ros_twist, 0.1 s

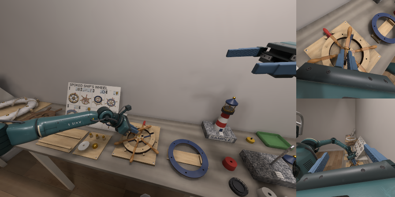R 374 -246 485, 19 98 -7, 97 -18 13, 110. L 518 61 78, 23 -59 -77, -93 -37 1, 11. Base. Camera 120 -2 526, 86 -2 -51, -2 -100 0

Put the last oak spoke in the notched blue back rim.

right_twist: {linear: {x: 0.000, y: 0.000, z: 0.000}, angular: {x: 0.00, y: 0.00, z: 0.00}}
right_gripper: {position: 0.110}
left_twist: {linear: {x: 0.019, y: -0.167, z: -0.047}, angular: {x: -0.03, y: 0.03, z: -0.25}}
left_gripper: {position: 0.000}
cmd_vel: {linear: {x: 0.000, y: 0.000}, angular: {z: 0.00}}
